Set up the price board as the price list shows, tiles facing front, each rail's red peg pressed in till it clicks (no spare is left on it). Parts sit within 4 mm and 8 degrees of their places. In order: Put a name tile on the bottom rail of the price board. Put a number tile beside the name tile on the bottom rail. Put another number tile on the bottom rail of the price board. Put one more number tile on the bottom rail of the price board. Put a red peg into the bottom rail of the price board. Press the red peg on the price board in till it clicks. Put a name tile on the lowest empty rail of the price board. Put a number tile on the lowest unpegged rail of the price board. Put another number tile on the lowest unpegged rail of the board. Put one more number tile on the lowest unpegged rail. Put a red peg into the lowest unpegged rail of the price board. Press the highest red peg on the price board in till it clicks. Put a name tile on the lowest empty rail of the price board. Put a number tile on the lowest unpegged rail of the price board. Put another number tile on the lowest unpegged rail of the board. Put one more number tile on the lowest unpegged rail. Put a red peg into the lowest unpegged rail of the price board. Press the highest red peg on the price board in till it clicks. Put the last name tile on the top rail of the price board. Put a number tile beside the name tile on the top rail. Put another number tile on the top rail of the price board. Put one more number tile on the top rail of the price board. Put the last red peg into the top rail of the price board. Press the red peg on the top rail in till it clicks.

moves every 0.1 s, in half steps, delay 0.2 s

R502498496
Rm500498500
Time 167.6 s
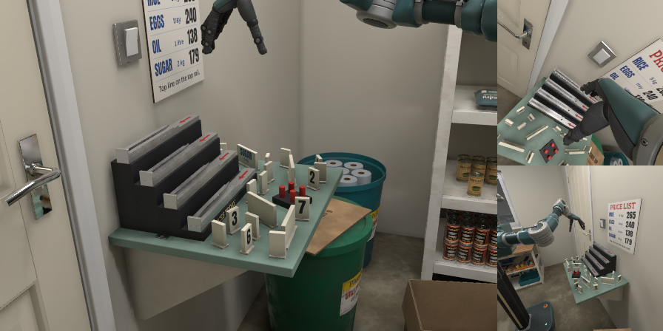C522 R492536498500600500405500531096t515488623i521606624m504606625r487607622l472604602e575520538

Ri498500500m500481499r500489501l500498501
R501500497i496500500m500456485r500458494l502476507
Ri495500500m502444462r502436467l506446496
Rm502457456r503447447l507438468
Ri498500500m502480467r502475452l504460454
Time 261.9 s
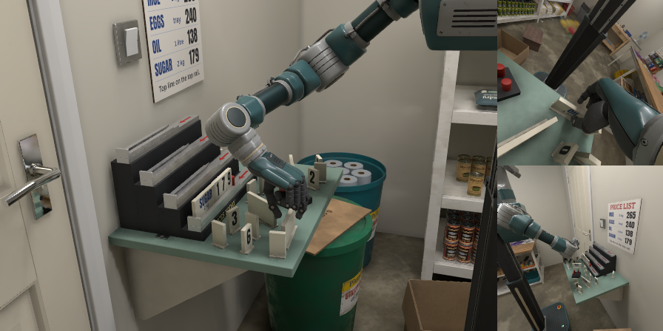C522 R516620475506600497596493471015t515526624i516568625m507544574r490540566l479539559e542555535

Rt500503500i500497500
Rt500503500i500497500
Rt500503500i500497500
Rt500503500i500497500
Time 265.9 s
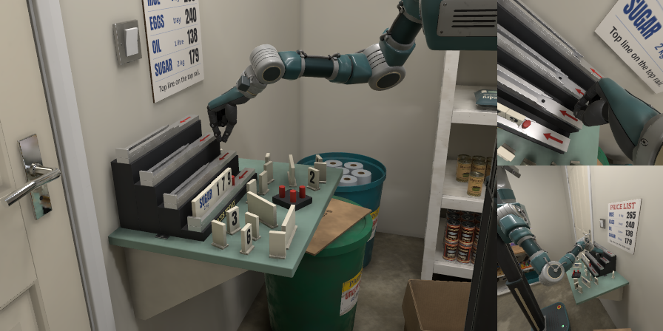C522 R479598545492600504407491535000t515541624i517552626m507543569r490541561l479540555e584562564

R508500483500482500500t500501499i500498499
R517502466500460500500t500493500i499508501m500500502r500500502l500500501
R528506450500438500500t500484501i498518501m500500505r500500504l500500502
R533506443500424500500t500482500i498521500m500500505r500499505
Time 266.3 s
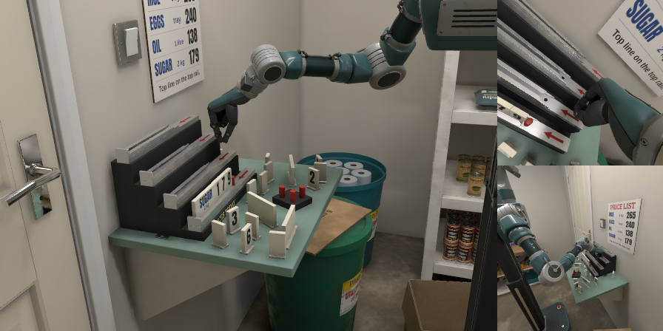C522 R481599542491600503403491522000t515539624i517552626m507543569r490541561l479540555e586560566

R534506437500418500500t500486500i499515499r500499503l500500502
R533506435500416500500i499507499r500500502
R532506434499416498500t500498500l500500501
R533506435499416498500i499500500
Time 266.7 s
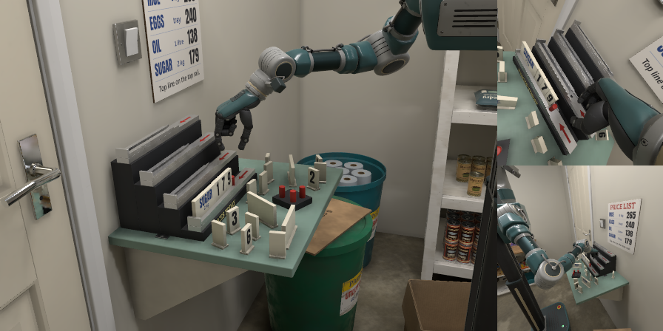C522 R488600530491600499406491468021t515522624i515572625m507543574r490540566l478540558e588552575

R533506435499416498500i500499500l500499501
R533506435500416500500
R532504434500416500500t500501500
R534504433499416498500i500499500
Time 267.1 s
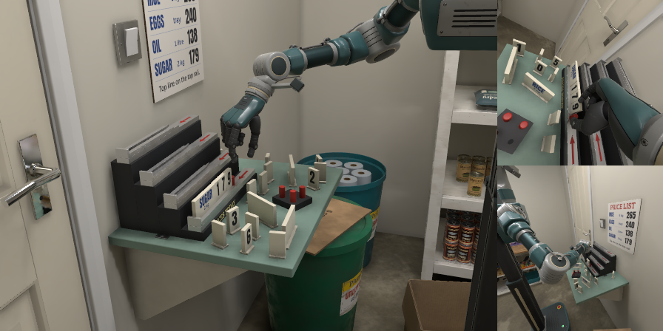C522 R494602517494600495439492421022t515521624i515572625m507543574r490540566l478540559e581546578

R532506434499416498500l501500501
R532506434499416498500
R532506434500416500500
R532506434500416500500
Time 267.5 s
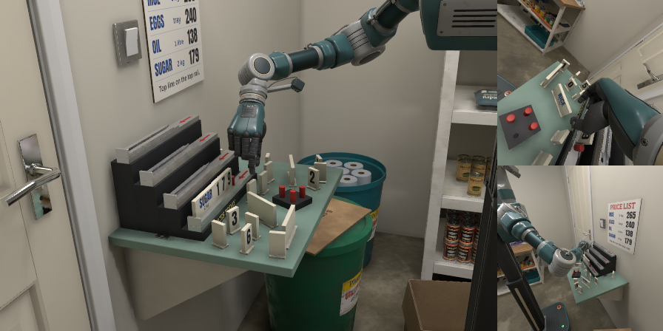C522 R501603504498600493494493400020t515522624i515572626m507543574r490540566l479539560e570548572

R533506435500418500500
R533506435500418500500
R533506435502418499500
R532508434502418499500
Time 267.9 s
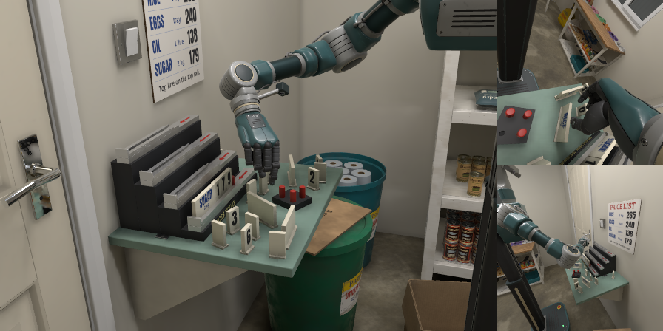C522 R508605491502600493550493414020t515522624i515572626m507543574r490540566l479539560e555550561

R532508434502418499500e432494422
R532510436500422500500e439492422
R523522453500442500500
R516532472500466500500
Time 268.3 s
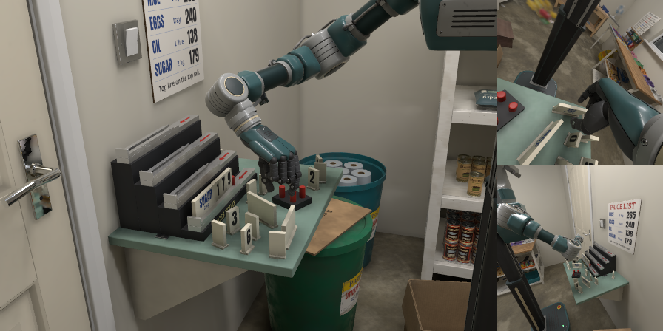C522 R514607478506600496589493456020t515522624i515572626m507543574r490540566l479539560e542549546

R508524490500486500500
hold
R502502499
hold
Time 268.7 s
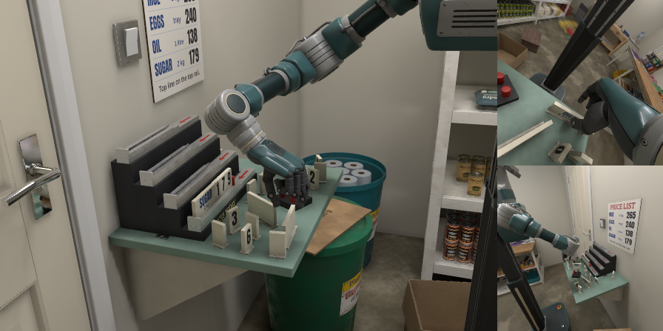C522 R516611475506600497595493470020t515522624i515572626m507543574r490540566l479539560e539550540

hold
hold
R501512497501498502500t500504500i500495500
R501528497
R502542496502498499500i500494500
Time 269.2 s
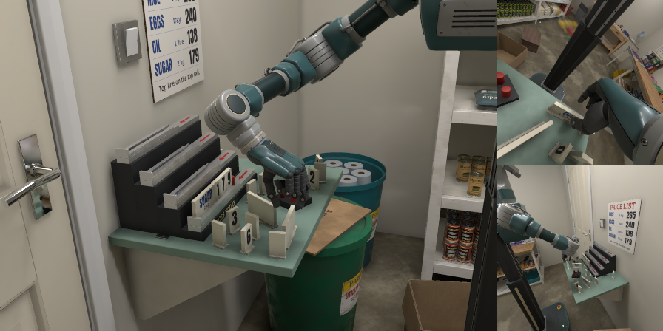C522 R516612475506600497595493470019t515523624i515571626m507543574r490540566l479539560e540550540

R501546497502498499500t500503500i500494500
R501538497t500503500i500494500
R502526499t500503500i500494500
R503512498t500504500i501494500
